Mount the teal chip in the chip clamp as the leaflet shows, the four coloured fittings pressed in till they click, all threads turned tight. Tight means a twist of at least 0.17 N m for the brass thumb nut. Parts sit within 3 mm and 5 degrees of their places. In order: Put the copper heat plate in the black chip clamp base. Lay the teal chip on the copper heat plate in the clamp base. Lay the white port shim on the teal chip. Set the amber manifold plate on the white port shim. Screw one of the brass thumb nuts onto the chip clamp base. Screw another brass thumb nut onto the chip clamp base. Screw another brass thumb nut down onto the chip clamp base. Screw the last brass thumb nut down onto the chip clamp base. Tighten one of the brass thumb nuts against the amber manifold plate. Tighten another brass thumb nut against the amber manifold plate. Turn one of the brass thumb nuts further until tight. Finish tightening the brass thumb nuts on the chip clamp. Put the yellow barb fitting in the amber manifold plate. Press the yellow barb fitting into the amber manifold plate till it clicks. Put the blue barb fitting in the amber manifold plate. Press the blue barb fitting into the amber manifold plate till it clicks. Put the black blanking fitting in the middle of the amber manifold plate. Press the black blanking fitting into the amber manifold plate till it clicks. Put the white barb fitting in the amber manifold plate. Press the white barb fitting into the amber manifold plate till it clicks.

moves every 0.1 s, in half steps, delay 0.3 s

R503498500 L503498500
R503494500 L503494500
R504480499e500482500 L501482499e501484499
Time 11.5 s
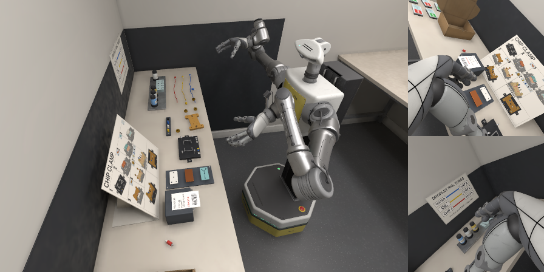C542 R530633581429544445436494577104t509490633i525612635m507613635r489613631e594665656 L529658433418542538528473592104t509510633i525388635m507387635r489387631e589659360

R503464497e500464500 L503464497e501466499
R503450497e500450500 L504450499e501452499
R504444499e500444500 L504442499e499448501
R503446500e500446500 L503446500e497452500
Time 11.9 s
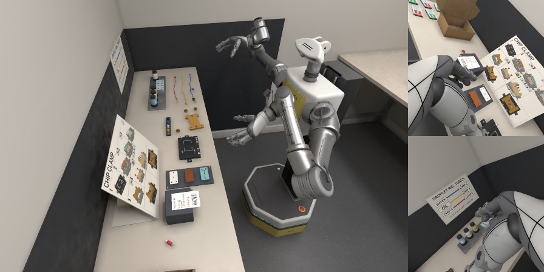C542 R529632581429544445436495577104t509490633i525612635m507613635r489613631e594663656 L529656433418542538528473592104t509510633i525388635m507387635r489387631e589657360

R503448500e500450500 L501450499e499454499
R501452499e500454500 L501454499e500456500
R504458499e500460500 L501458499e501460499
R504472499e500472500 L504472499e501470499
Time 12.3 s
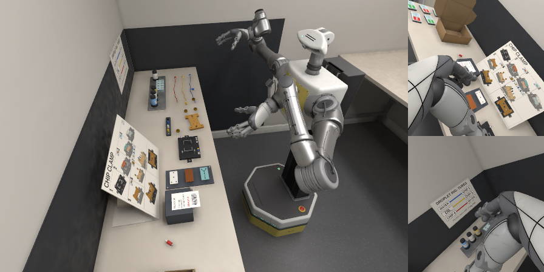C542 R530620581429544445436494577104t509490633i525612635m507613635r489613631e594652656 L529644433418542538528473592104t509510633i525388635m507387635r489387631e589647360

hold
R501496499
hold
L501496499
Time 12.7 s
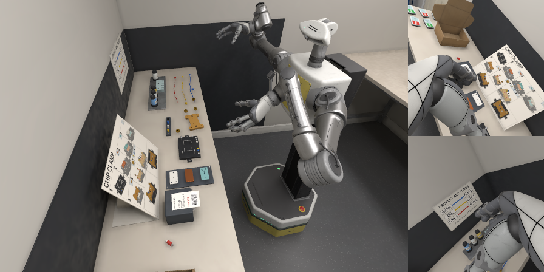C542 R530613581429544445436494577104t509490633i525612635m507613635r489613631e594644656 L529637433418542538528473592104t509510633i525388635m507387635r489387631e589638360

hold
B501501500
B508506498
B518515496
B530525494
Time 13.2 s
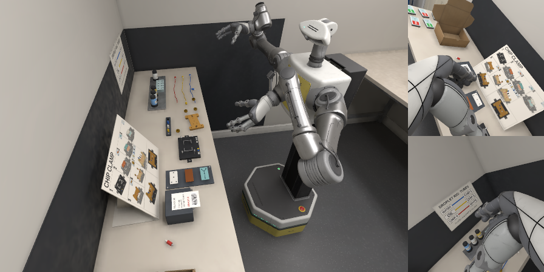C542 R529613581429544445436495577104t509490633i525612635m507613635r489613631e594644656 L529637433418542538528473592104t509510633i525388635m507387635r489387631e589638360

B539532492
B546537491
B548539490
B547539491
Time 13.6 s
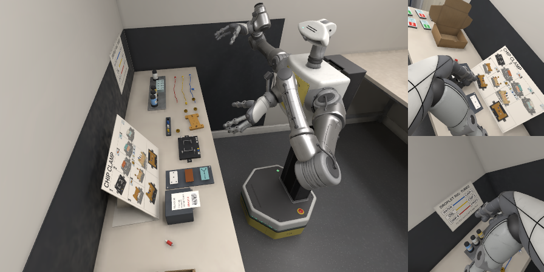C542 R526613577429544445437495578104t509490633i525612635m507613635r489613631e590643650 L524637429418542538529473592104t509510633i525388635m507387635r489387631e583638354

B542535491
B535528493
B525520495
B513511498
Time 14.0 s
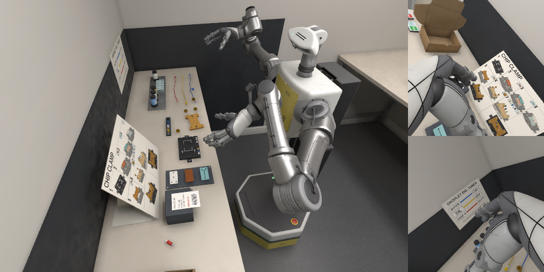C542 R510613559427544448439494579104t509490633i525612635m507613635r489613631e578644632 L504638411419542541532472591104t509510633i525388635m507387635r489387631e562638337

hold
hold
hold
hold
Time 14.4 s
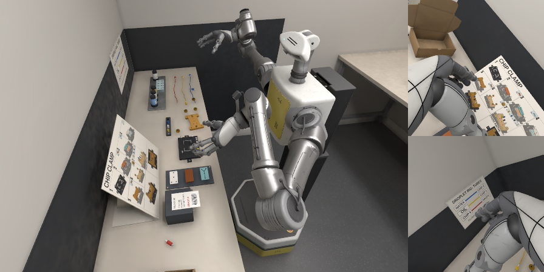C542 R502613550426544449441494580104t509490633i525612635m507613635r489613631e571644622 L493638402420542542533472590104t509510633i525388635m507387635r489387631e551638327

hold
hold
hold
hold
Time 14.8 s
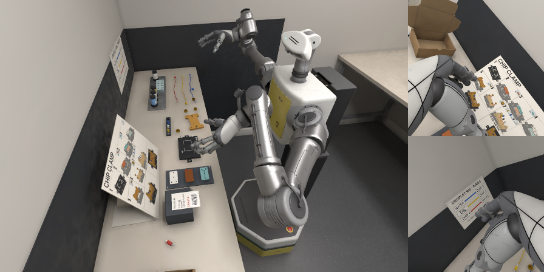C542 R503613551426544448441495580104t509490633i525612635m507613635r489613631e571644623 L495637403420542542533473590104t509510633i525388635m507387635r489387631e551638327

hold
hold
hold
Li498500500m499509500r500503500
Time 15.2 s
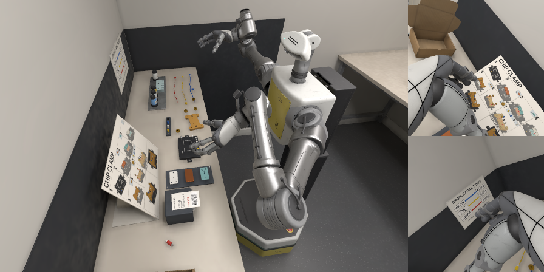C542 R503613551426544449441494580104t509490633i525612635m507613635r489613631e571644622 L494637403420542542533473590104t509510633i525388635m507387635r489387631e551638327

Li496500500m499532493r499526500
Li493500500m499556471r499558482
Li494500500m501551453r500562454
Li496500500m502530455r501538446
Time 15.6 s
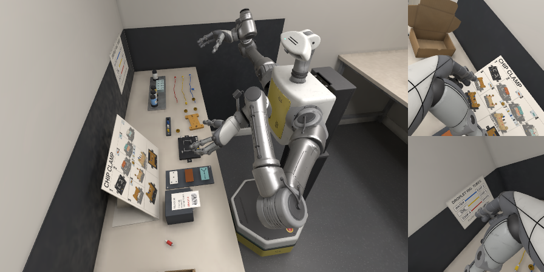C542 R502613551426544449441494580104t509490633i525612635m507613635r489613631e571644622 L494637403420542542533473590104t509510633i524387635m506389635r489387631e551638327

Lr502513464
Li499500500m500502490r501502487
Lr501500493
L503502500497502500500t501496501i500502501r500499495
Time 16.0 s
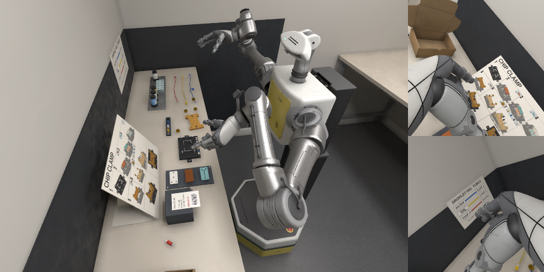C542 R503613551426544449441494580104t509490633i525612635m507613635r489613631e571644623 L494637403420542542533473590075t509510633i517388634m506451590r488456589e551638327

L497514503489506497500t501493501i500506501e506490497
L491534508478512494500t502490501i500510501e513472493
L481564515461524487500t502490500i500510500e516470491
L474590522448536483500t502491500i500510500e506488497
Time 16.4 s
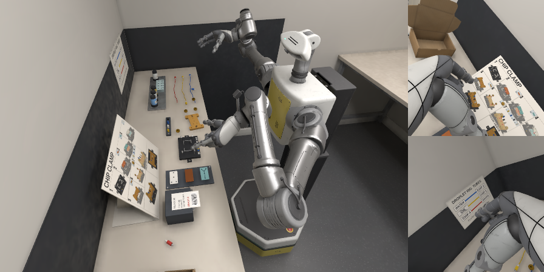C542 R502613551426544449441494580104t509490633i525612635m507613635r489613631e571644623 L494637403420542542533473590073t509510633i516388634m506453580r489457573e551638327

L468608524441548478500t502491500i500510500
L465614527443556477500t502491500i500510500
L467618526447560475500t502490500i500510500e496544498
L468618527453562476500t501492500i499504500e496550501
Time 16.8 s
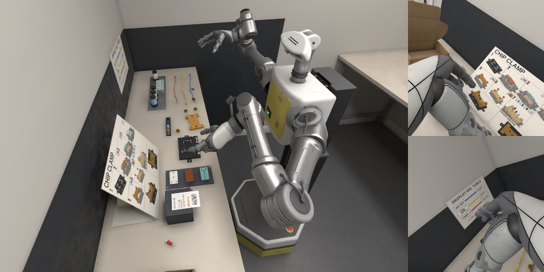C542 R503613551426544449441494580104t509490633i525612635m507613635r489613631e571644623 L491651406431559541546493588053t511496634i517402636m506453580r489456571e553634326

L467618526460564475500t501497500i500504500
L467614526467564473500t500499500i500502500
L472604523475558476500t500499500
L475584518482548481500i500504500
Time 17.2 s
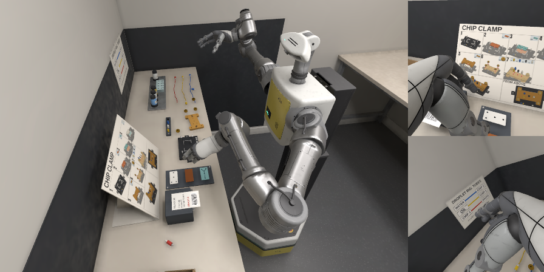C542 R502613551426544449441495580104t509490633i525612635m507613635r489613631e571644622 L484676411460584536578511561036t513485634i516414636m506453580r489456571e552642327

L484558512491534487500t500489499i501513498m500500497r500500498
L491534508496522493500t500499500i500499500m501500500r500501500
L498516504m500500501r500500501
Lr500500501
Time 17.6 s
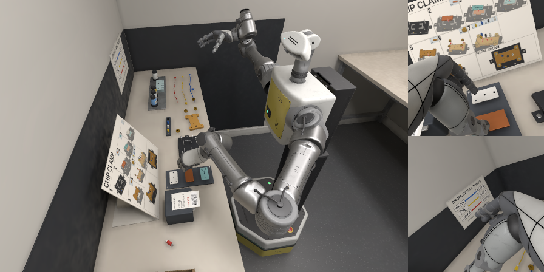C542 R502613551426544449441495580104t509490633i525612635m507613635r489613631e571644622 L479697416489595529597504524033t513484634i516416636m506453580r489456571e549648329

L501498499500500500500
hold
hold
hold
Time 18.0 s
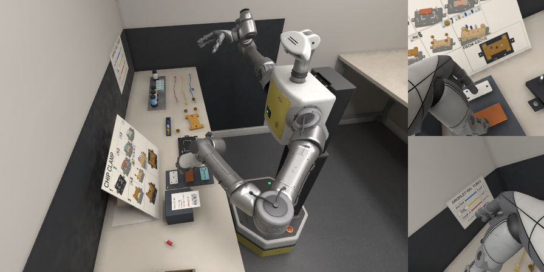C542 R503613551426544449441494580104t509490633i525612635m507613635r489613631e571644622 L478702417495596528599501514032t513482634i516416636m507453580r489457572e548649329

hold
L504498499
hold
L504498499
hold
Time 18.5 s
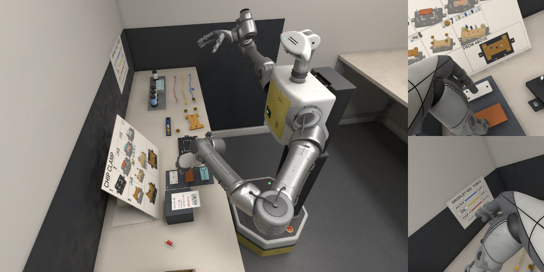C542 R502613551426544449441494580104t509490633i525612635m507613635r489613631e571644623 L477702417495596527599501514032t513483634i516415636m507453580r489457571e548649330

hold
L501502499
L503516500
L504536502500500497500
L504552502
L504558502
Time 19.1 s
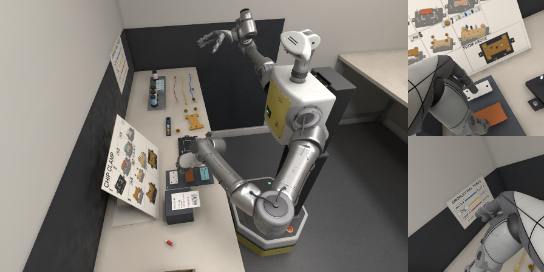C542 R502613551426544449441494580104t509490633i525612635m507613635r489613631e571644623 L478702417495596527599501514032t513483634i516415636m507453580r489457571e548649329

L504548502500502500500
L503530500
L503514497
hold
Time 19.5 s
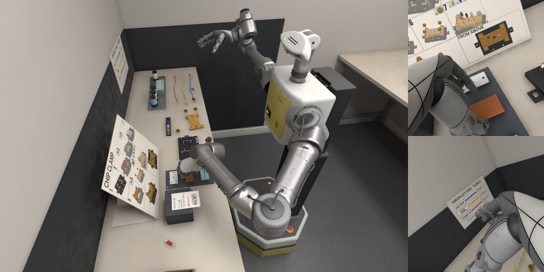C542 R502613551426544449441495580104t509490633i525612635m507613635r489613631e571644623 L478712417497596527599499514032t513483634i516415636m507453580r489457571e548655330

hold
Lt500501500
Lt501497500i500502500
Lt501494500i500506500
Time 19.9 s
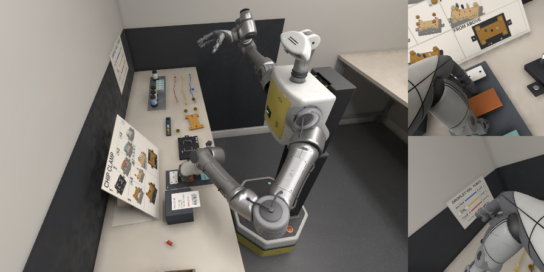C542 R502613551426544449441494580104t509490633i525612635m507613635r489613631e571644622 L478716417497596527599499513032t513482634i516415636m507453580r489457571e548657331

Lt501495500
Lt501496500i500506500
Lt501496500i500506500
Li500506500
Lt501496500i500507500
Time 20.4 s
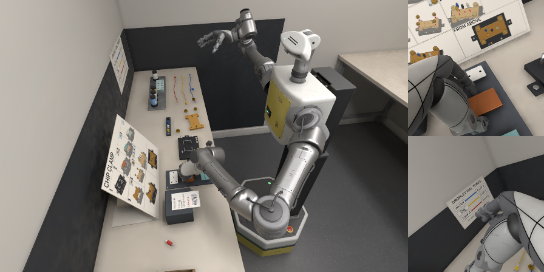C542 R503613551426544448441494580104t509490633i525612635m507613635r489613631e571644623 L478716417497596527599499513026t514479634i516420636m507453580r489457571e548657331

Lt500499499i500503499
Lt500493499i500507498m500500499r500500499
Lt501487498i501512497m500500496r500500497
L503496500t501484497i502514496r500500497
L501484499t501485497m500500497r500500497
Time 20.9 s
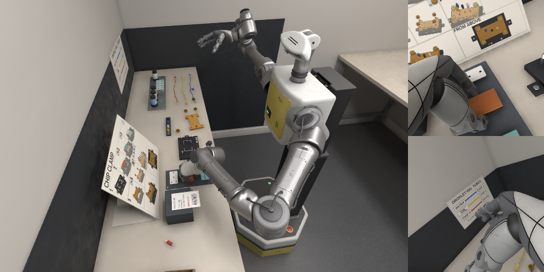C542 R502613551426544449441494580104t509490633i525612635m507613635r489613631e571644623 L478716417497596527599499513022t514477634i517425636m507453580r489457571e548657331

L500468503t501486497i502513497m500500497r500500497
L499444517500500503500t500491498i500508498m500500497r500500497
L500428538497498506500t500492499i500507499m500500497r500500497
L499434572494498508500t501491498i501509498m500500497r500499497
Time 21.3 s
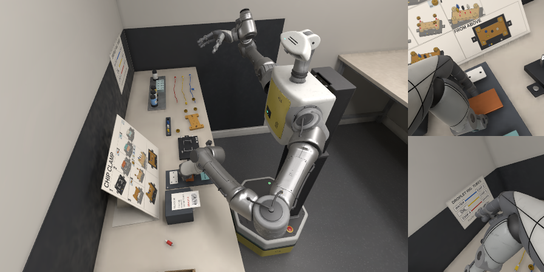C542 R502613551426544449441494580104t509490633i525612635m507613635r489613631e571644623 L478715417497596527599499513020t514476634i517427635m507453576r489457568e548657331

L498454600491498511500t501489498i502510498m500500497r500499497
L494476617494498508500t501488497i502512497m500500497
L493490619497500506500t501487497i502514497m500500497r500499498
L494502614501500499500t501485497i501515496m500499498
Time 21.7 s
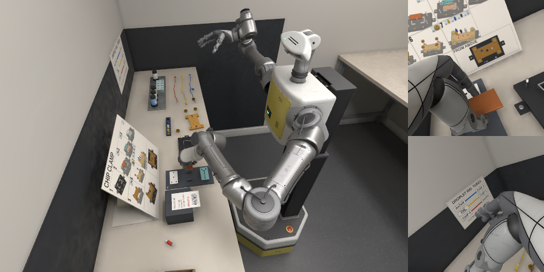C542 R503613551426544449441494580104t509490633i525612635m507613635r489613631e571644623 L477702428493597525599504514020t514476634i516426636m507453572r489456564e541652335

L495512606504502493500t501485497i501516496m500499498r500499498
L495518592506502492500t501485497r500499499
L495516573506502492500t501485497r500499499
L497512549506500495500t501484496
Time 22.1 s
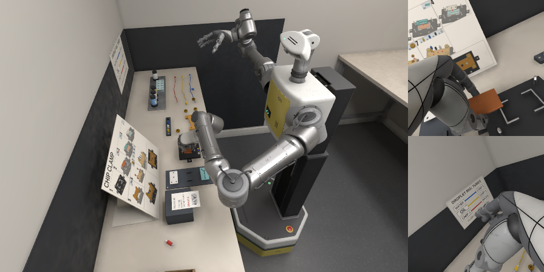C542 R502613551426544449441495580104t509490633i525612635m507613635r489613631e571644622 L475701452491597523599506514020t514475634i516426635m507452569r489455561e522655355

L500506530504500496500t501484496
L502502511t501484496
Lt501485497
Lt501485497
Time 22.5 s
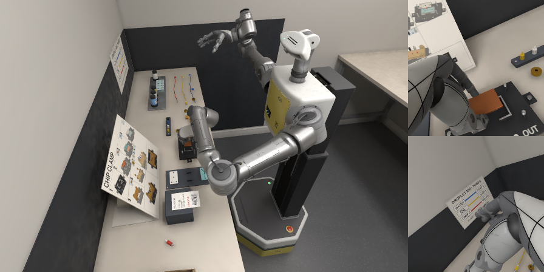C542 R502613551426544449441495580104t509490633i525612635m507613635r489613631e571643622 L474705466497596527599500514020t514475634i516426635m507452568r489454560e515659369

Lt500485497
Lt500485497
Lt500484496
L501508499501500501500t500484496
L501526499t500484496
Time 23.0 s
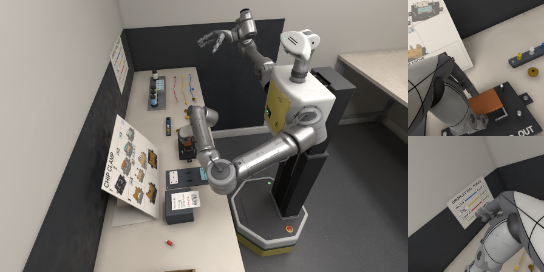C542 R502613551426544449441494580104t509490633i525612635m507613635r489613631e571643623 L474705467497596527599499514020t514475634i516427635m507452568r489454560e514660370

L503538497t500485497
L503534497t500485497
L503522497t500485497
L501510499t500484496
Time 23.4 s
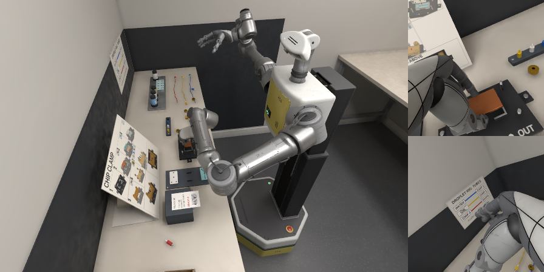C542 R502613551426544448441495580104t509490633i525612635m507613635r489613631e571643623 L474709467497596528599499513020t514475634i516427635m507452568r489454560e515661370

L501502499500500503500t500484496
L503500497t500484496i503515496e503510500
Lt500485497
L503500500t499485497
